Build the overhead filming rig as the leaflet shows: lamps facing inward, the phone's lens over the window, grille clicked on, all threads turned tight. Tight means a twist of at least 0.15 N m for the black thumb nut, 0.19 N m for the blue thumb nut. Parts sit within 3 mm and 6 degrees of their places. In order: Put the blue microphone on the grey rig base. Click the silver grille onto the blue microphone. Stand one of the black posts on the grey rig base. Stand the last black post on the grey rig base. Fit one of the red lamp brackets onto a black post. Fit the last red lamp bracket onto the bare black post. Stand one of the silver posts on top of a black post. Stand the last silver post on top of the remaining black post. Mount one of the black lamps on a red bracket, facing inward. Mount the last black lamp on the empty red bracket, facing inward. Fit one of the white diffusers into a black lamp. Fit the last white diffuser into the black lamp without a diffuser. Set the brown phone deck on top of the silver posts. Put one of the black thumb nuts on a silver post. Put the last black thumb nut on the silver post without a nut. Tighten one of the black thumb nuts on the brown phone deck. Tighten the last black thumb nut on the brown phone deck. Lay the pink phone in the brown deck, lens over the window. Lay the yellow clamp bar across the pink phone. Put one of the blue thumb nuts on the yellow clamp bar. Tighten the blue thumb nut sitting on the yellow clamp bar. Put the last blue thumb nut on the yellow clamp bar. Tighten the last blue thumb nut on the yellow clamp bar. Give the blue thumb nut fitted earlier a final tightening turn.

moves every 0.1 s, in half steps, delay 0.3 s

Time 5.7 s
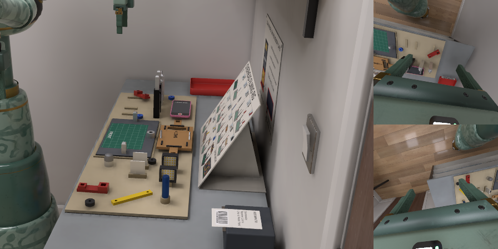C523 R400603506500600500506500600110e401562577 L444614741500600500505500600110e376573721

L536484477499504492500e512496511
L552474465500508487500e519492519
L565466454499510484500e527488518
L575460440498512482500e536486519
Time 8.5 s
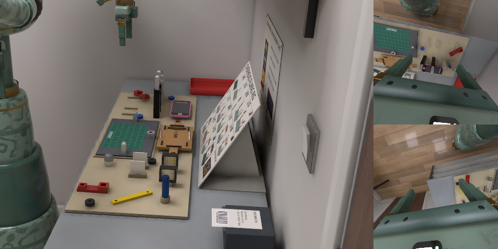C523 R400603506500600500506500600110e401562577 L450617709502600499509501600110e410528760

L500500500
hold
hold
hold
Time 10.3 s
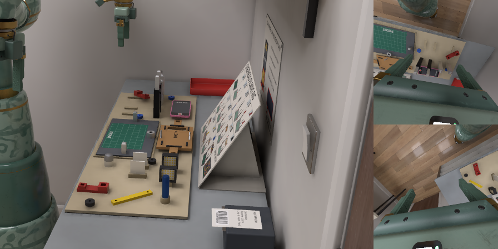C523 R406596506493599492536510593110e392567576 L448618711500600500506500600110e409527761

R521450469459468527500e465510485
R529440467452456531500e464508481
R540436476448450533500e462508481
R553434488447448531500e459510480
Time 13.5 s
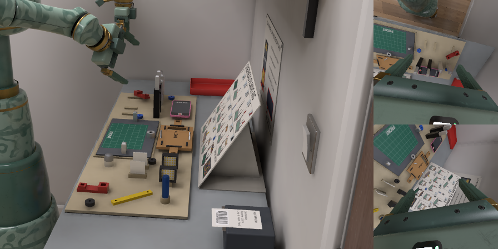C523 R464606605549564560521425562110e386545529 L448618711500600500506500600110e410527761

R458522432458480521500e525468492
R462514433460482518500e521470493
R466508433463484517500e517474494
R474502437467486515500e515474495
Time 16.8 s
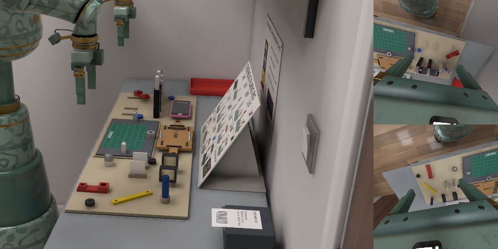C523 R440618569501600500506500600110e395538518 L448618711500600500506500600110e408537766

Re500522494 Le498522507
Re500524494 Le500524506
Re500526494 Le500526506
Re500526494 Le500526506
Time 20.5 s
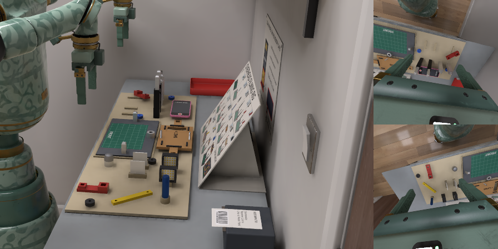C523 R440618569500600500506500600110e397572512 L448618711500600500506500600110e410571773

hold
hold
hold
hold
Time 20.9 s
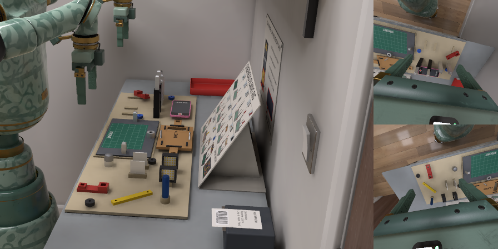C523 R440618569500600500506500600110e397572512 L448618711500600500506500600110e410571773

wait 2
R516508493500500500460 L510502495500514500460
R533518484500500500460 L521506489500530500460
R555530475500500502460 L535512478500548500460
R570540468500500500469 L545518472500562500470
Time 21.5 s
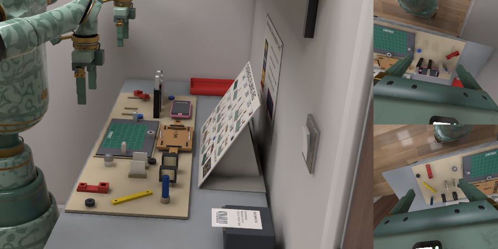C523 R440618569500600500506500600110e397572512 L448618711500600500506500600110e410571773

R576548466 L553524469500570500500
R576550466 L553528469500574500500
R574552466500498498500 L553530471500574498500
R574554466 L553532469500572498500
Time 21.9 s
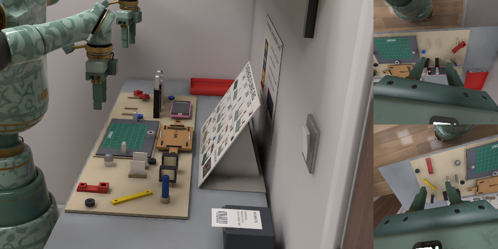C523 R451624564499600500506500600040e401575513 L455621707499600500538500593044e417573769

R572556468 L551534469500572498500
R570558468 L551538469500570498500
R569560470 L551540471500570498500
R567562471 L549540474500568498500
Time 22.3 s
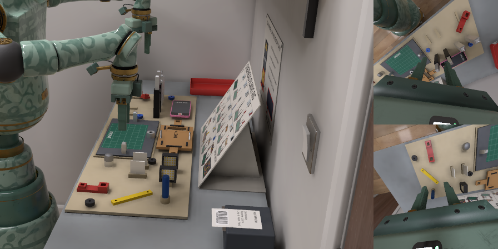C523 R467635557499600500505500600040e407581517 L466627701499600500580501560044e427580761

R567564471500500498500 L539534478500554498500
R563562473 L527526485500536498500e513534473
R547548480 L514512493500520498500
R531532486
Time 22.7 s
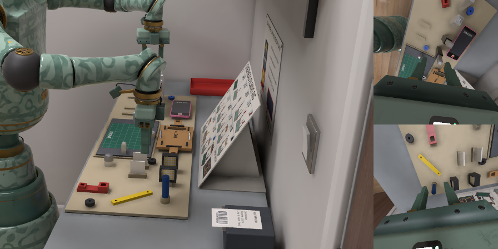C523 R482648551499600500505500600040e415588524 L477636695499600500599501513044e433588752

R516514493 L498498500
hold
hold
hold
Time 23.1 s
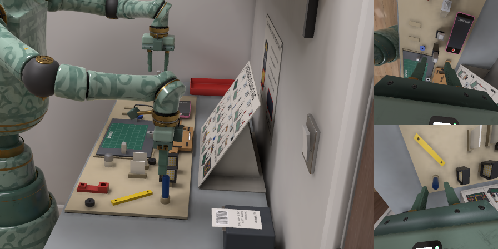C523 R493659546499600501505499600040e423594532 L481639693499600500600501494044e435593748

hold
hold
R500498500
hold
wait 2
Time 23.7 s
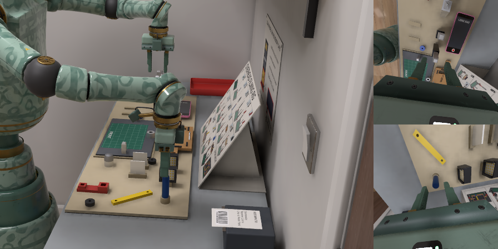C523 R493659546500600500505500600040e423594533 L481639692500600500600501495044e435593748

R500506500
R502520500500500498500
R502544500
R500558500
R498548500
R500524500
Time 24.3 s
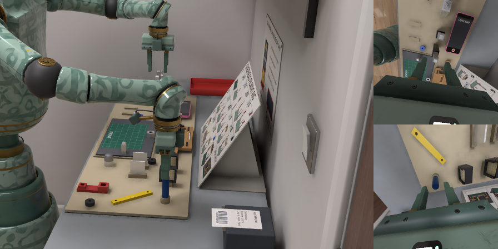C523 R494662546501600500505500600040e423595533 L481639693500600500600500495044e435593748

R500508500
R498502500
hold
hold
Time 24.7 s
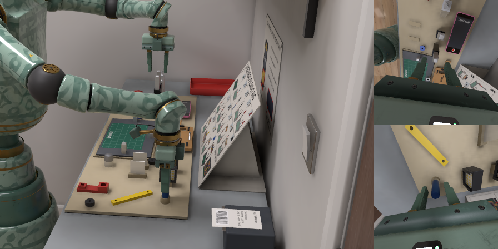C523 R494671546501600500505500600040e424599536 L481639692500600500600501495044e435593748

R500500500500500500460
hold
hold
hold
R498498500
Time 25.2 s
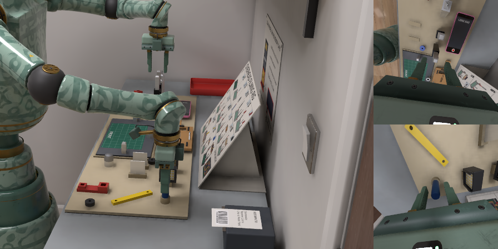C523 R494671546501600500505500600029e424600536 L481639693500600500600500495044e435593748

R498488500
R498476500
R500470500
R498468504
R497458522
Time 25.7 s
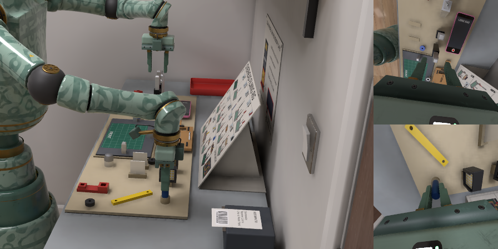C523 R494671546501600500505500600018e423599536 L481639692499600500600501495044e435593748

R494446542
R491434563e508466496
R488434579e512464501
R487450595
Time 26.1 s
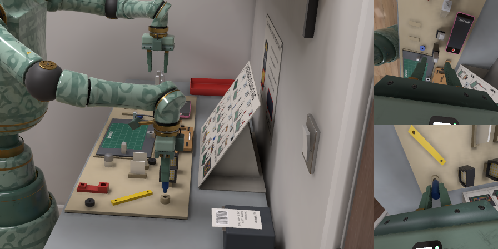C523 R494663548501600500505500600018e423596534 L481639692499600500600501495044e435593748

R485470605
R486484611
R486488613
R486494613
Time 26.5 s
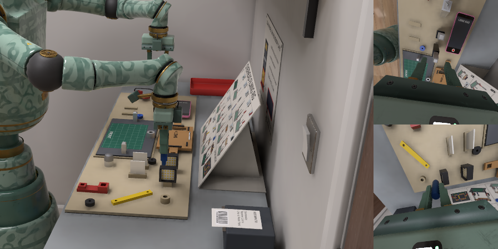C523 R491651563501600500505500600018e425590534 L481639692499600500600501495044e435593748

R486496611
R486502611
R486508611
R486512611
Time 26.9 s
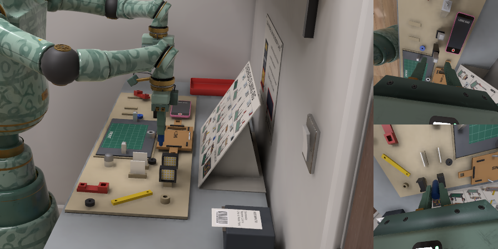C523 R489649587501600500505500600018e432589542 L481639693499600500600501495044e435593748

R486514613
R486518611
R485522607
R485526601
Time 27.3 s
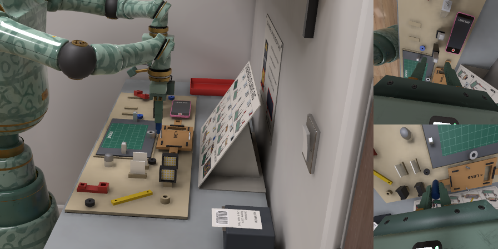C523 R486650611500600500505500600018e438590556 L481639693499600500600501495044e435593748

R487532591
R493536562
R496536530
R498522508
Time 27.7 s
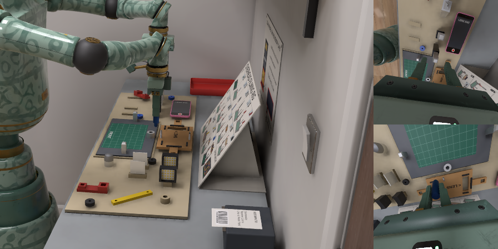C523 R483655634500600500505500600018e442592574 L481639693499600500600501495044e435593748

hold
hold
hold
R492502500
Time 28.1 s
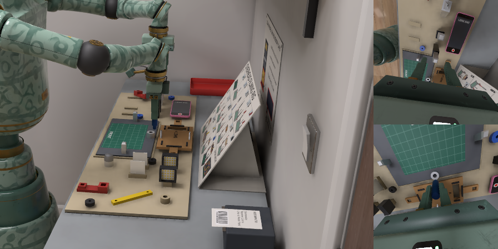C523 R482662643500600500505500600018e442596583 L481639693499600500600501495044e435593748

R486504501
R486504501
R488504501
R492504500502500502500
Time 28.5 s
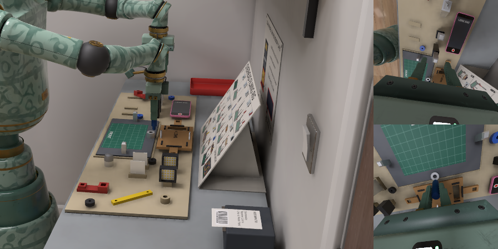C523 R481663643501600500505500600018e442597582 L481639693499600500600501495044e435593748

R496504500
R498504498
R498506500
R498506500
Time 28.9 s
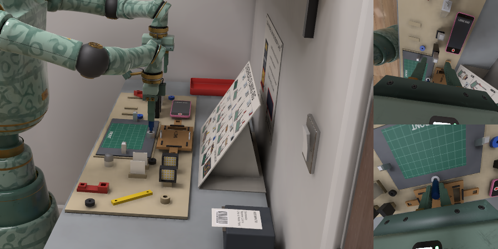C523 R479664643500600501505499600018e441597581 L481639693499600500600501495044e435593748

R500508500
R500508500
R498508500500500498500
hold
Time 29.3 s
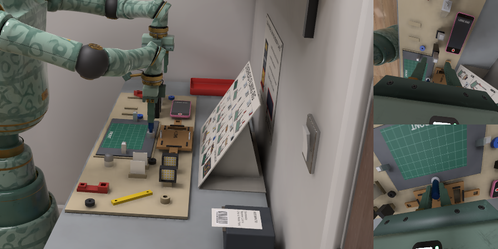C523 R479665643500600501505499600018e441598581 L481639693499600500600501495044e435593748

hold
hold
R500504500
R500510500
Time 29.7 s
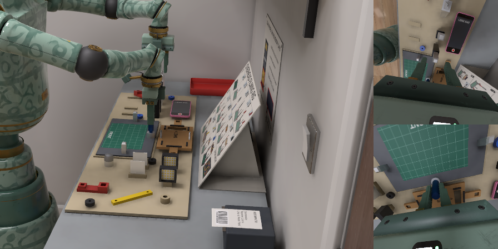C523 R479667643501600501505499600018e441599581 L481639693499600500600501495044e435593748

R500510500
R500506500
R500504500
R500502500500500500521
hold
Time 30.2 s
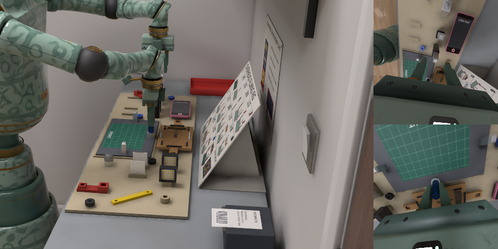C523 R479668643500600501505499600018e441600582 L481639693500600500600501495044e435593748

hold
R498500500
R498498500
R498492500
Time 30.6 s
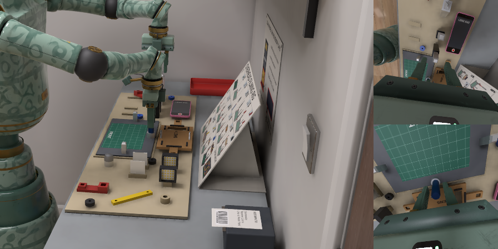C523 R479669643500600501505499600039e441600582 L481639693500600500600500495044e435593748

R498480500
R500456500
R500438498
R498446498
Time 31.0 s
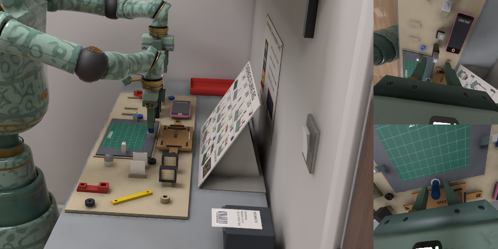C523 R479668643500600501505499600039e441600582 L481639693499600500600501495044e435593748

R496462494500500500511
R487464479
R476460461
R465478440
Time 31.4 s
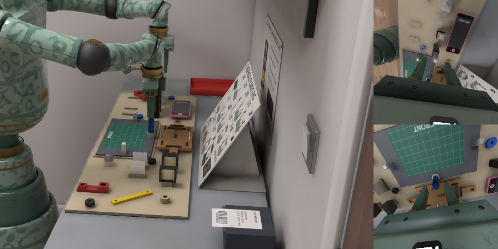C523 R479658643501600501505499600039e442594580 L481639693500600500600500495044e435593748

R456500428
R452514422498500502500
R452520422
R454526422
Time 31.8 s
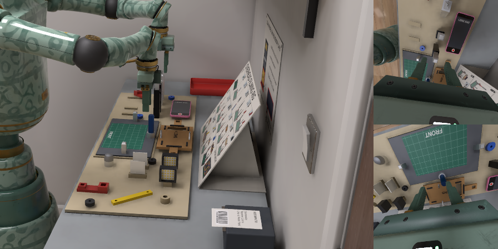C523 R474651635501600502505498600050e442590569 L481639693499600500600501495044e435593748

R454530422
R454532424
R454534426
R456538428
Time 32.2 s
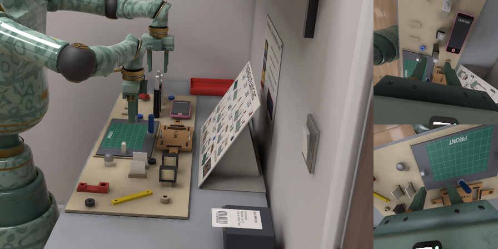C523 R465655619501600501505499600050e436592552 L481639693499600500600501495044e435593748

R459540432
R467536446
R478530463
R489518483
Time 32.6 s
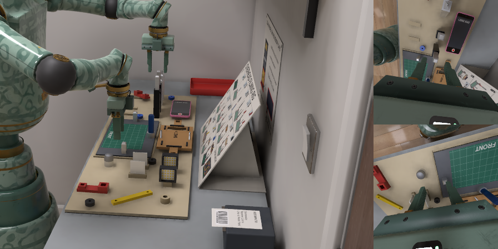C523 R455663603501600501505499600050e426595537 L481639693499600500600501495044e435593748

hold
hold
hold
R500508502
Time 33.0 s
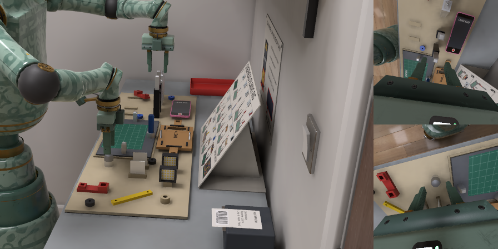C523 R450669595500600501505499600050e420598531 L481639692499600500600501495044e435593748

R498520502498500502500
R498540502
R498554500
R498546498
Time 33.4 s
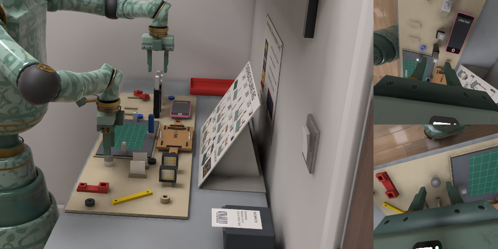C523 R450670595500600500505500600050e420598531 L481639693500600500600500495044e435593748

R498524500
R500508500
R500504500
hold
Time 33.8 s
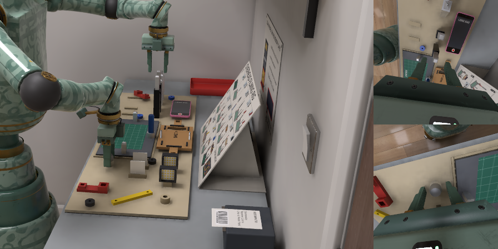C523 R450680595499600500505500600050e420603533 L481639692499600500600501495044e435593748

hold
R498498500500500498460
R498498500500500498460
R500500500500500500465
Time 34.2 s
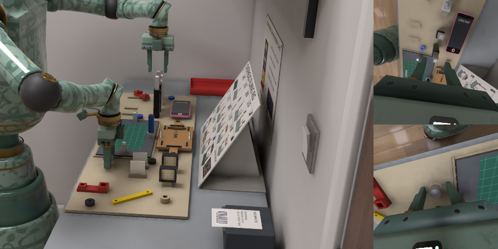C523 R450681595499600500505500600050e419604533 L481639692500600500600500495044e435593748

R500500500
R500496500
R500488500
R500476502
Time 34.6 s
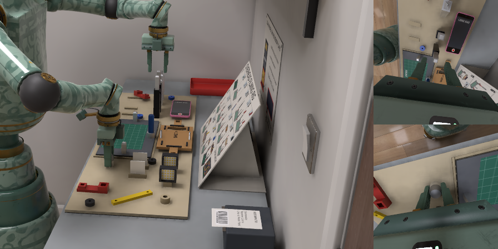C523 R450681595500600500505500600026e419604533 L481639692500600500600500495044e435593748

R504452510
R511434517
R524426535
R535432552
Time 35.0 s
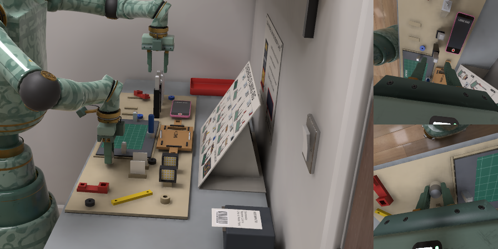C523 R450677595500600500505500600026e420603533 L481639692499600500600501495044e435593748

R547442568
R554452579
R558460583
R558466585
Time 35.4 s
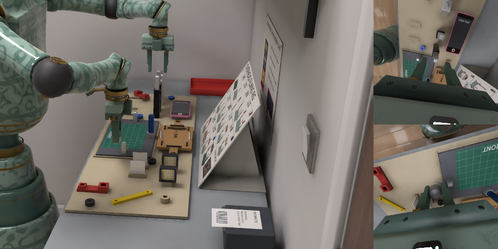C523 R456662604500600500505500600026e426596537 L481639692500600500600500495044e435593748

R558472585502500498500e537494590
R560476587e531498595
R560490587
R558500583
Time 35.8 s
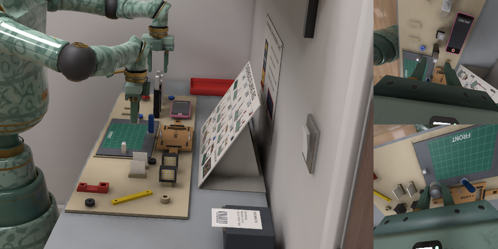C523 R469654621499600500505501600026e437591554 L481639693500600500600500495044e435593748

R543514562
R526522539
R513518515
R504508504
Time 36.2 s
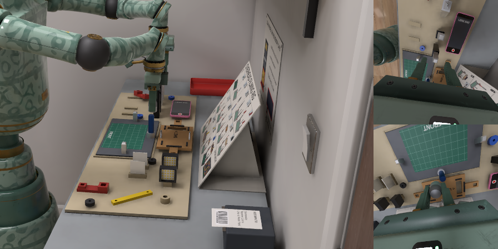C523 R481653639499600500505500600026e443591576 L481639693499600500600501495044e435593748

hold
hold
hold
hold
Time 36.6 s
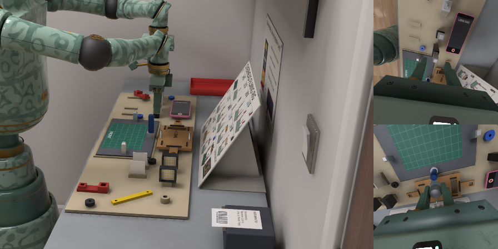C523 R484656643500600500505500600026e443593584 L481639692500600500600500495044e435593748

hold
R500500498
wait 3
R486500501
R476502501
R476502501
R482504501500500502500
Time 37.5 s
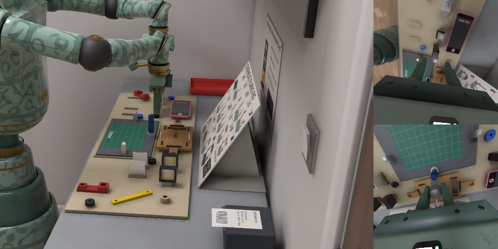C523 R484656642500600500505500600026e443593583 L481639693499600500600501495044e435593748

R490504501
R494504500
R496504500
R498506500
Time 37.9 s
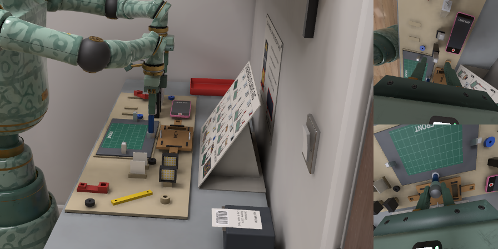C523 R479657643500600500505500600026e443593581 L481639693499600500600501495044e435593748

R500508500
R500508500
R498506500
R498506500
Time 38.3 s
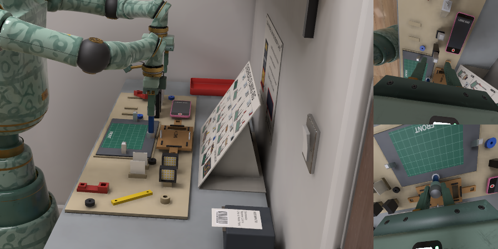C523 R479658643499600500505500600026e442594581 L481639693500600500600500495044e435593748

hold
hold
hold
hold
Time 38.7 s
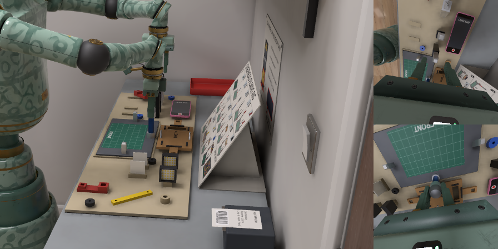C523 R479660643499600500505500600026e442595581 L481639693500600500600500495044e435593748

R500508500
R500516500
R498520500
R498520500
R498522498
R498528498
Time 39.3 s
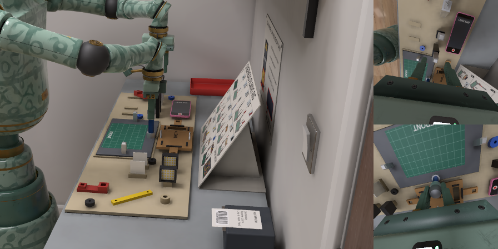C523 R479662643499600500505500600026e442596582 L481639693500600500600500495044e435593748

hold
hold
R500512498
R500502498
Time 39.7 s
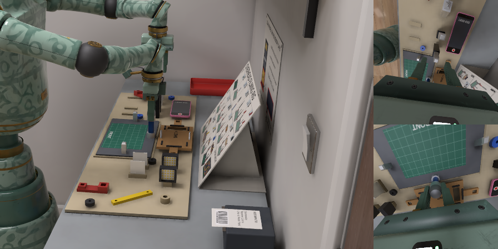C523 R479663643500600501505499600026e441597582 L480639693500600500600500495044e435593748

R500494498
R498488500
R498486500
hold
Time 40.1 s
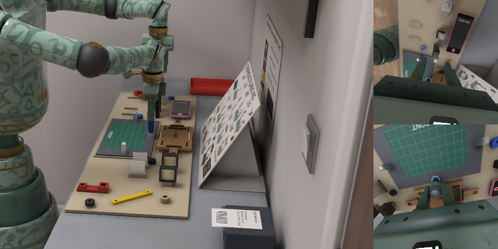C523 R479663643500600500505500600026e442597582 L481639693499600500600501495044e435593748

hold
hold
R498502500 L498508498
R498506500 L498518496
